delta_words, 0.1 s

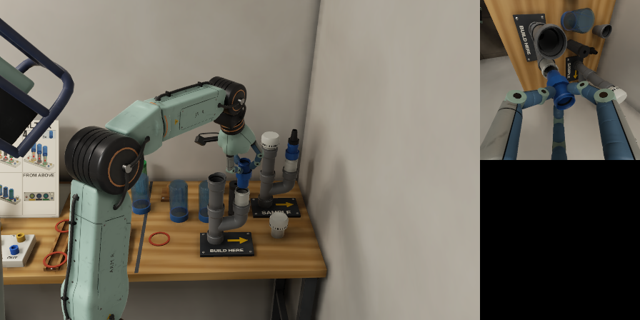R 34 622 1058, 20 92 34, 46 -40 79, 26, tips 0 -16 144, 21 9 146, -22 10 145. Base. Camera 896, 2 50 87, 100 -4 0

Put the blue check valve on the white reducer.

R left 1 down 6 tipnear 1 close 15t500503499i486496494m514497495 B500500500
